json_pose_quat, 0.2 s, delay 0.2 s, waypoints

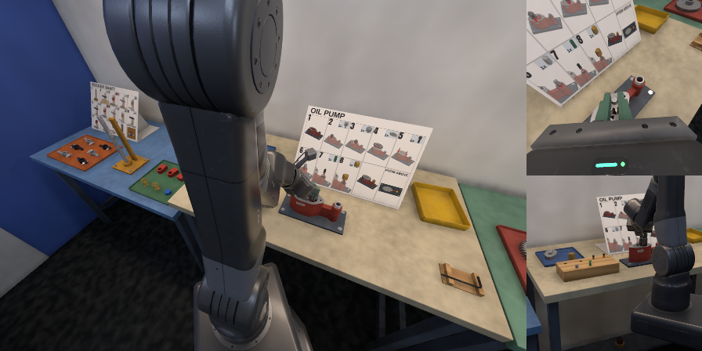R 298 -293 991, 13 -73 -67, -99 -17 0, 12. Camera -90 -21 1477, 70 -18 -69, -25 -97 0
{"arm": {"position": [0.298, -0.293, 0.991], "rotation": [0.261, 0.700, -0.588, 0.309], "gripper": 0.012}}

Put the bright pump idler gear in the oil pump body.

{"arm": {"position": [0.298, -0.293, 0.981], "rotation": [0.260, 0.702, -0.585, 0.310], "gripper": 0.000}}
